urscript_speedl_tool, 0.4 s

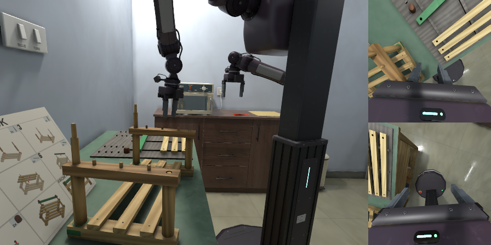R 287 85 1238, 0 100 0, 93 0 37, 110. L -59 156 906, -6 100 3, 66 2 75, 41. Base. Camera 367, 1 21 98, 100 -3 0

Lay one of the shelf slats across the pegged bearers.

speedl(in_tool([0.000, 0.000, 0.000, 0.00, 0.00, 0.00]), a=5) # right
rq_move(0) # right
speedl(in_tool([0.074, 0.223, 0.113, -0.06, -0.07, 0.98]), a=5) # left
rq_move(159) # left
set_base([0.000, 0.000, 0.000])
